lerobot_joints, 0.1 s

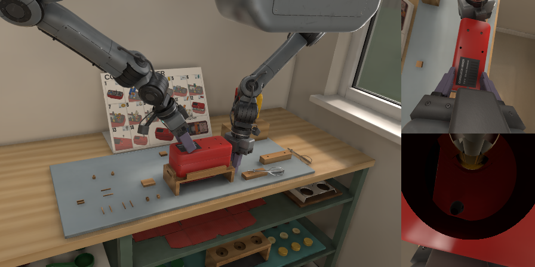R joints 53 20 -124 89 -34 -24 32, 236 -68 26, -9 16 -98, 87 49 0, 8. L joints 56 55 -119 120 -17 -22 40, 228 120 164, 2 -50 -87, -100 -5 0, 60. Torso joints 779. Base. Camera -599 491 642, 80 -41 -44, -42 -91 7
{"right_j1.pos": 53.3, "right_j2.pos": 19.6, "right_j3.pos": -124.0, "right_j4.pos": 88.5, "right_j5.pos": -34.4, "right_j6.pos": -24.2, "right_j7.pos": 32.1, "right_grip.pos": 9, "left_j1.pos": 55.6, "left_j2.pos": 54.9, "left_j3.pos": -118.6, "left_j4.pos": 120.4, "left_j5.pos": -17.5, "left_j6.pos": -22.5, "left_j7.pos": 39.9, "left_grip.pos": 64, "t1.pos": 778.9, "forward.pos": 0.0, "left.pos": 0.0, "turn_left.pos": 0.0}

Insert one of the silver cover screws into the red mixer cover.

{"right_j1.pos": 53.7, "right_j2.pos": 20.2, "right_j3.pos": -124.1, "right_j4.pos": 89.3, "right_j5.pos": -34.6, "right_j6.pos": -24.2, "right_j7.pos": 31.9, "right_grip.pos": 8, "left_j1.pos": 55.4, "left_j2.pos": 54.7, "left_j3.pos": -118.7, "left_j4.pos": 120.2, "left_j5.pos": -17.4, "left_j6.pos": -22.6, "left_j7.pos": 39.8, "left_grip.pos": 64, "t1.pos": 778.6, "forward.pos": -0.1, "left.pos": 0.1, "turn_left.pos": 0.0}
